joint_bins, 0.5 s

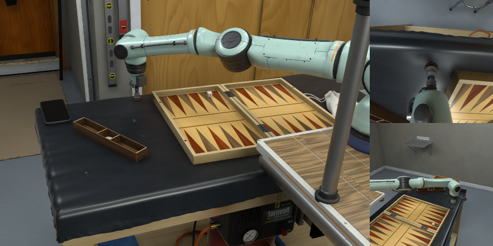R joints -34 90 50 20 -51 78 31, 902 403 11, 0 0 -100, 30 -95 0, 40. Camera -505 781 670, 82 -33 -46, -36 -93 3

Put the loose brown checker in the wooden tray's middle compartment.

132 135 163 131 92 131 132 0
